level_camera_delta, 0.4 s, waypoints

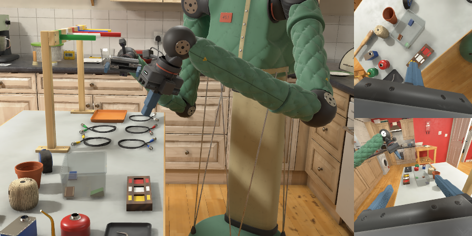R -207 237 1573, 1 15 -99, -99 -11 -3, 110. L -77 272 1094, -41 91 10, 77 29 57, 0. Camera 529, 1 26 97, 100 -2 0

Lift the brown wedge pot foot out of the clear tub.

R499500501500500500500 L379573522465522465500
